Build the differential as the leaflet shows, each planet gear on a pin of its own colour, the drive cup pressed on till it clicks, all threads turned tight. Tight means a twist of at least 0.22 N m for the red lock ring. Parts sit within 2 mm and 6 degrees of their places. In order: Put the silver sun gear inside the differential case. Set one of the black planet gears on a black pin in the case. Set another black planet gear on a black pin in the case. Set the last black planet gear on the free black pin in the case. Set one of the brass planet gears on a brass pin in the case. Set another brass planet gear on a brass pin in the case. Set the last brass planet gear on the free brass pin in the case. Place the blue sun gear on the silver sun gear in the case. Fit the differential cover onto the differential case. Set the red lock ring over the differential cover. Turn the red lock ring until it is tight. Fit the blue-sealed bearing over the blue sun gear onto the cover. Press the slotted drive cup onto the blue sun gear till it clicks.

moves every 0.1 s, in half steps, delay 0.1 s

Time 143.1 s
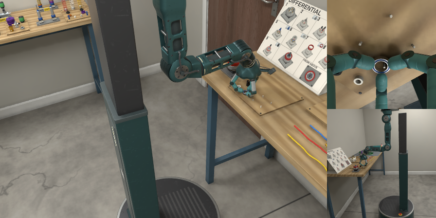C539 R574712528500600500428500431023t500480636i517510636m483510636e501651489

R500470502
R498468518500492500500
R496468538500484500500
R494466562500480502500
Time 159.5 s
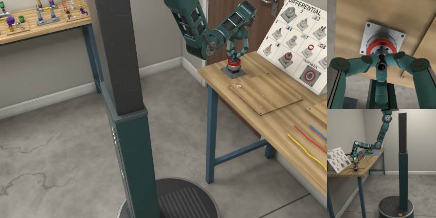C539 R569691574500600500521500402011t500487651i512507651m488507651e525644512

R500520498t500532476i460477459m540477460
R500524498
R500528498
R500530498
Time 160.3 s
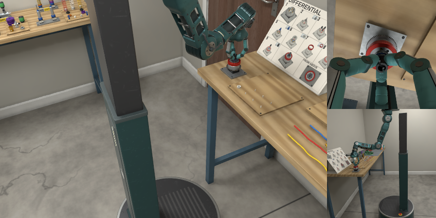C539 R569694574501600501521501402010t500487650i512507651m488507650e525644512

hold
R500518498t500530479i462478464m538478464
R500506500t500525484i466481472m534481472
R500500500t500521489i472484480m528484480
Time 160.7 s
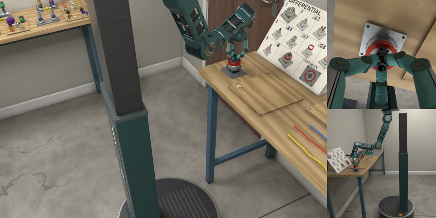C539 R569693574501600501521501402010t500487650i512507651m488507651e525644512

R500498500t500515492i478487486m521488486
Rt500512494i482490489m517490489
Rt500511495i485491491m515491491
Rt500509496i486492492m513492493
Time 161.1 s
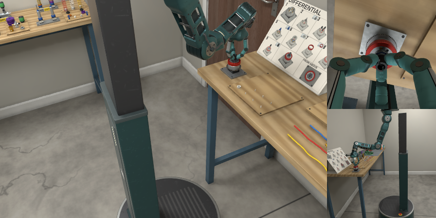C539 R569693574500600500521500402012t500486651i512507652m488507651e525644512

Rt500509496i488493493m512493493
Rt500506497i491495495m509495495
Rt500502499i497498499m503498499
R500504502t500499500i501500500m500500499
Rt500499500m499500500
Rt500498500i501501500m499501500
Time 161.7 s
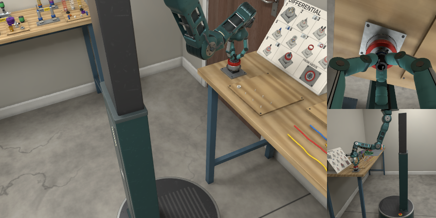C539 R569693574500600500521500402014t500484651i513508652m487508652e525644512

Rt500497500i502501500m498501500
Rt500494500i506503500m494503500
R500498500t500488501i511506500m488507500
R500492498t500484501i515508500m485509500
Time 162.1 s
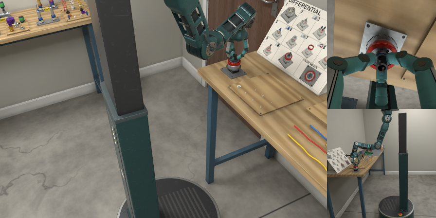C539 R569693574500600500521500402020t500481651i516509652m484509652e525644512

R500480498t500481501i516509501m483510501
R500466498502500498500t500481500i517510500m484509500
R496444496512500490500t500486500i514508500m487508500
R490428486524500482500
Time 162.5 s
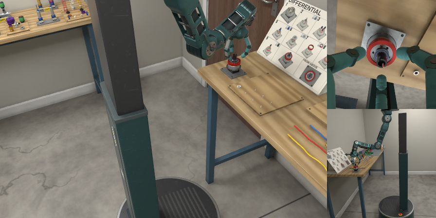C539 R569689574501600501521500402061t500460653i533519653m467519652e525644512

R476420468530500478500
R464424456532500476500
R464440454530500476500t500499500
R470462462528500478500
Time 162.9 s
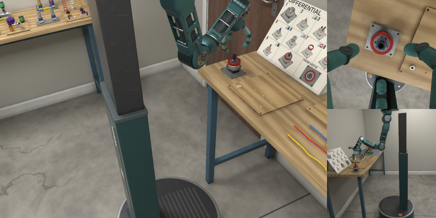C539 R565674569515597520522516404079t500453653i542524652m459524652e515649501

R484482478518500486500
R494494494
hold
hold
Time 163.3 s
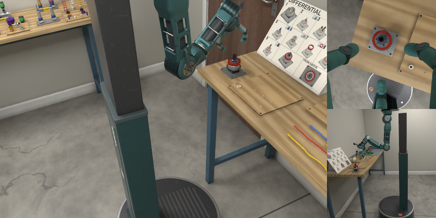C539 R561668564526591533524527407080t500452653i542524652m458524652e505651492

R500502500500500500500
hold
hold
hold
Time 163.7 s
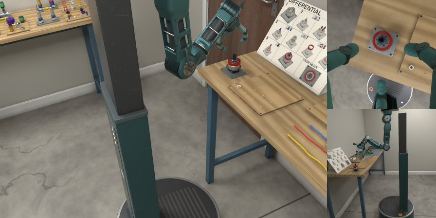C539 R561668565526591533524527407080t500452653i542524652m458524652e505651492

hold
hold
hold
hold
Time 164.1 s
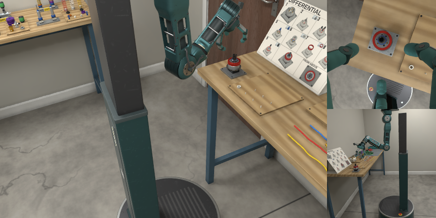C539 R561668565525591533524527407080t500452653i542524652m458524652e505651492

hold
hold
hold
hold
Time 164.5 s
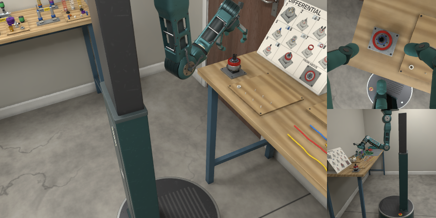C539 R561668565525591533524527407080t500452653i542524652m458524652e505651492

hold
hold
hold
hold
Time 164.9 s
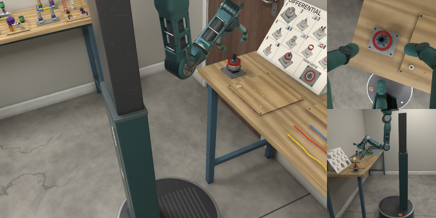C539 R561668565525591533524527407080t500452653i542524652m458524652e505651492

done
